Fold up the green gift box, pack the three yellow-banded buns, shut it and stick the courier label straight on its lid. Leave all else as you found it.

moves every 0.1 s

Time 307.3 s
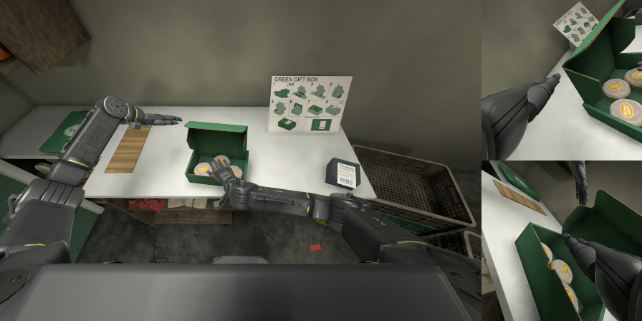C556 R481651328486595526453470583025t546587563i522620581m503629586r485620585l466603571e572610281 L425622368516598491442502419025t547413563i522380582m504371586r485379582l466397571e396586281 E500555

R481544531504504503500 L539463509490493487500e510485522
R481541522503503502500 L555477500492495492500e512495516
R485536513 L566489494494498496500
R491529506 L570505490496499499500
R496522502 L568517487497500500500
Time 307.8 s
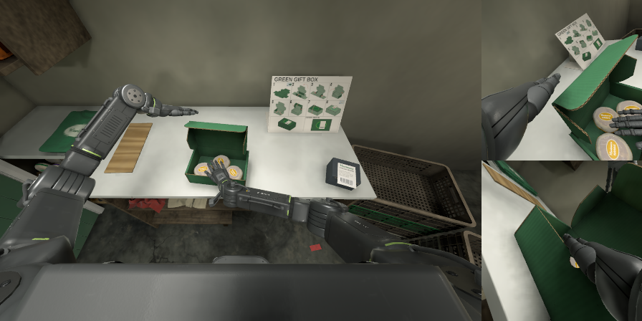C556 R474667338484594530458466584025t546587562i522620581m503629586r485620585l466603571e560614279 L448614369527594481447498415025t547413563i522380582m504371586r485379582l466397571e401584288 E500555

R499514500 L552521480
Rt500500501 L534519473498500499500
R500509499 L515514467498500499500
Rt501498503 L504510464497500500500
L498508462496500500500
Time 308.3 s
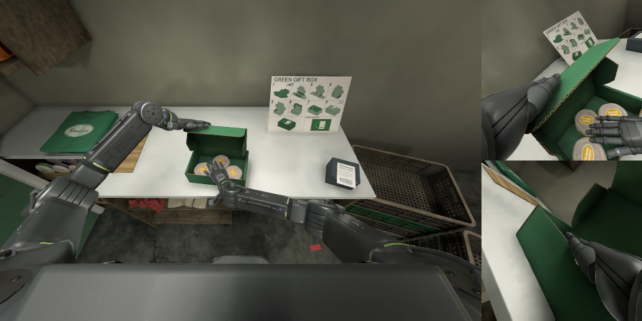C555 R473668339483594531458465584022t545590559i522620581m503629586r485620585l466603571e558615279 L458621358527594479448496415025t547413563i522380581m504371586r485379582l466396571e400590284 E500555

L496509461494500500500
Rt502497504 L496512462493500500500
Rt502497505 L496516462493501501500l501501501
L495519463493501501500l501501502
Rt502496506 L496521467493501501500
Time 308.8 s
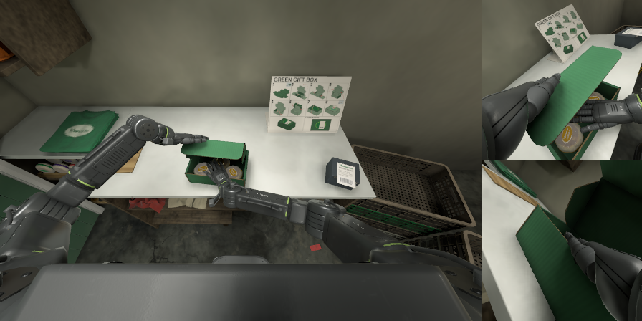C555 R473668339482593531458464584023t546589560i522620581m503629586r485620584l466603571e558615279 L456625343526593472448490415025t547413563i522379581m504371586r485379582l467396571e393590275 E500555

Rt502496506 L502525480493500501500l500502502
L509528495493499502500l499501501
Rt502495506 L518528511493498503500
L523525522494497504500l500502502
Rt503495506 L526524527494498504500
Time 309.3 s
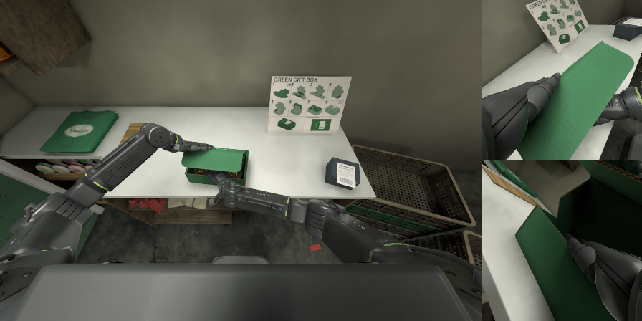C555 R473668339482593531459464584024t545588561i522620581m503629586r485620584l466603571e558614279 L460635342524591466450482416025t547413562i522380581m504371586r485378582l466396571e397594276 E500555

Rt503495507 L525523529
Rt503495506 L523522529496499502500
Rt502495506 L521521529
L520522529497500501500t500499500l500499499
L519523529498500501500
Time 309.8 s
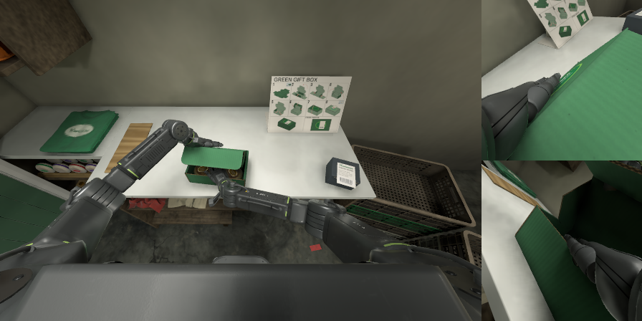C555 R473667339482593531459465584024t545588563i522620581m503629586r485620584l466603571e558614279 L469643354523589460451475416025t547413563i522380581m504371586r485378582l467398573e411597287 E500555

L516526525498500501500
L513529519t501500500
L508529513t499500500
L504527507t499500500
Rt502497504 L501519503
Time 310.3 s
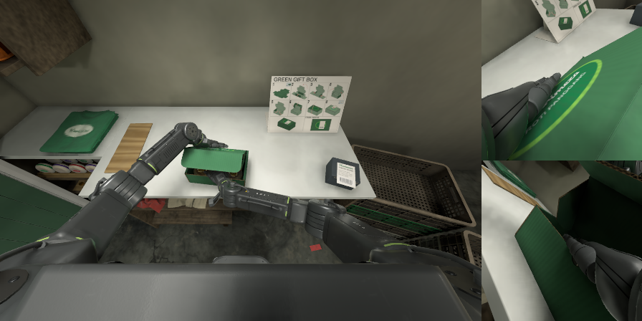C555 R473667339482593531459465584025t546587563i522620581m503629586r485620584l466603571e558614279 L474655361522588458451473417025t547413562i522380581m504371586r485378582l467397572e423598293 E500555

Lt500499500
Rt502497504r500502497
Rt501496505 L499503500
Rt502496505
Rt503496505
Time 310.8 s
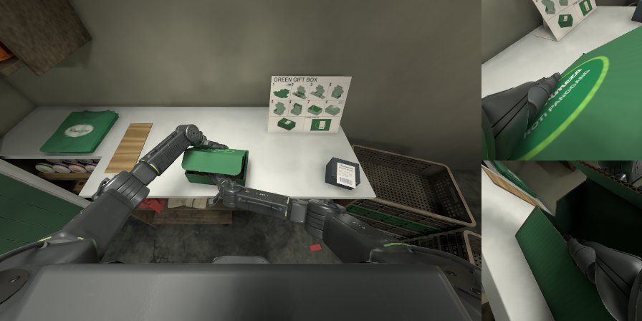C555 R472667339482593531459465584025t547587562i522620581m503629586r486620584l466603571e558614279 L474657361521589459451473417025t547413562i522380581m504371586r485378582l467397572e424599293 E500555

R502509499t503495505r500502497
R502502498
R502495494500500497500t503496505
R499487477t502496505e508500499 L500500499
R496480458t503497503
R494476440t503498500
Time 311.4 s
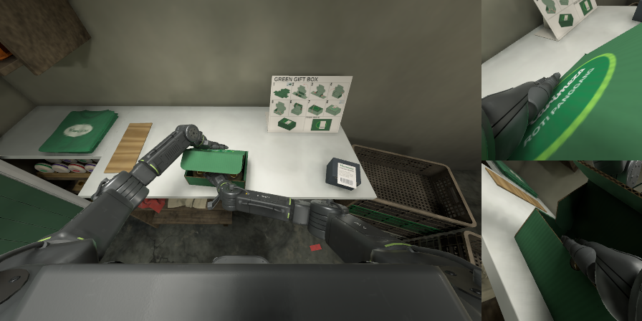C556 R473664333484594530458466584028t547584567i522620581m503629586r486620584l466603571e561615277 L474657360521588458451473417025t547413562i522380581m504371586r485378582l467397572e424599291 E500555

R495476431500499499500t501502497
R506477429499498499500t498504496e518510478
R517476434498497499500e527505481
R525466447496494497500t498502498e533497493
R527455464494491496500t500500499e532488506
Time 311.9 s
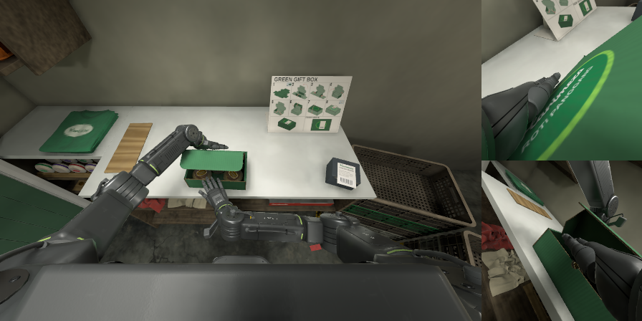C555 R475654308484594529455467583025t547587563i522620581m503629586r486620584l466603571e569618270 L474656360521588459451473417025t547413562i522380581m504371586r485378582l467397572e424599292 E500555

R523446487492491495500t500500499e525481521
R517446508492492495500e516476531
R511461523494494496500
R508481530t500501500
R506501527
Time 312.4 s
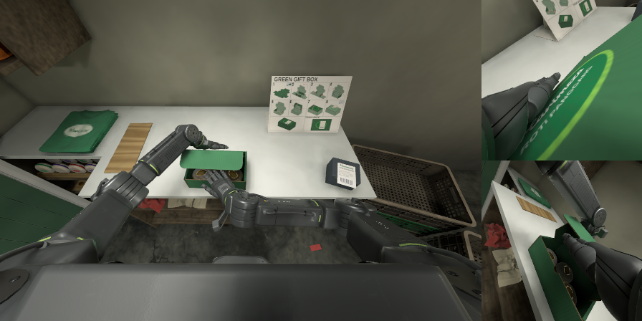C556 R481638310487597519446477581025t547587562i522620581m503629586r486620584l466603572e575610278 L474656360521588458451473417025t547413562i522380581m504371586r485378582l467397572e424599292 E500555

R504515521
R503522518
R503523518
R503521520501501500500
R503518522
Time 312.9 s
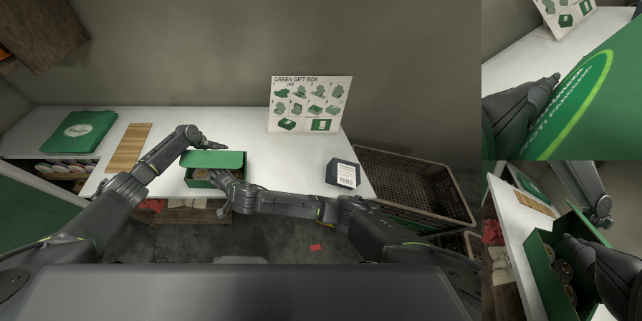C556 R483645318487597519445477581025t547587562i522620581m503629586r486620584l466603571e576610279 L474656360521588458451473417025t547413562i522380581m504371586r485378582l467397572e424599292 E500555

R503512516
R502506509
hold
hold
hold
hold
